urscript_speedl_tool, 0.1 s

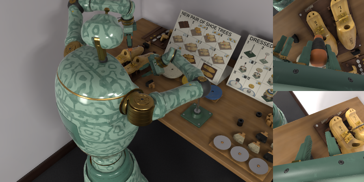R -24 1021 1170, -77 62 14, -27 -51 81, 33. L -92 893 1285, 0 100 0, -5 0 100, 29. Base. Camera 1982, -4 71 71, 100 6 0

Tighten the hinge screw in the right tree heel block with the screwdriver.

speedl(in_tool([0.000, 0.000, 0.000, 0.00, 0.00, 0.00]), a=5) # right
rq_move(179) # right
speedl(in_tool([0.000, 0.000, 0.000, 0.00, 0.00, 0.00]), a=5) # left
rq_move(211) # left
set_base([0.000, 0.000, 0.00])
